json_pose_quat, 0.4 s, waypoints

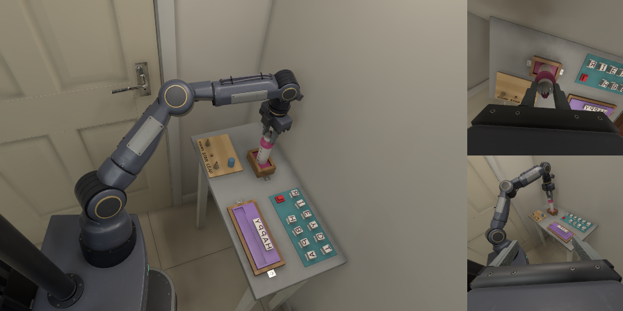R 344 -179 395, 21 86 -46, 94 -31 -14, 110. L 573 437 175, 0 0 -100, 47 -89 0, 32. Base. Camera 307 -240 944, 14 60 -79, 99 -8 11
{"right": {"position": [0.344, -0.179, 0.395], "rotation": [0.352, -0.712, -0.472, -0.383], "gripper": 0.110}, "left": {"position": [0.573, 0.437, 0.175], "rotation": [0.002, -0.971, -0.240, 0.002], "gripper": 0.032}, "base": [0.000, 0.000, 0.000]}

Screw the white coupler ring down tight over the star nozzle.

{"left": {"position": [0.573, 0.437, 0.174], "rotation": [0.002, -0.975, -0.224, 0.002], "gripper": 0.047}}
